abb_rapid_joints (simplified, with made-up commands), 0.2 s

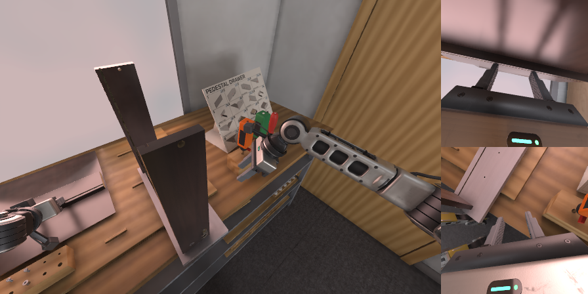R joints 46 42 -52 100 78 -71 -32, 467 -112 131, 13 53 -84, 97 -24 0, 44. L joints 46 79 -88 101 0 -46 -70, 450 508 53, 67 42 -61, -53 85 0, 66. Torso joints 483. Base. Camera 123 -9 544, 75 -8 -66, -10 -99 0
T_ROB_R: MoveAbsJ [46.3,42.3,-52.0,100.5,77.7,-71.3,-32.4], v10, fine, tool0;
T_ROB_R: g_MoveTo 44.3;
T_ROB_L: MoveAbsJ [46.4,79.0,-88.4,100.8,0.4,-46.4,-69.8], v10, fine, tool0;
T_ROB_L: g_MoveTo 65.8;
Set_torso [483.3];
Set_base [0.0,0.0,0.0];

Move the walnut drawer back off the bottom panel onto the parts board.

T_ROB_R: MoveAbsJ [46.3,42.3,-52.0,100.5,77.6,-71.4,-32.3], v10, fine, tool0;
T_ROB_L: MoveAbsJ [44.2,81.0,-89.0,106.4,-2.1,-49.9,-66.8], v150, fine, tool0;
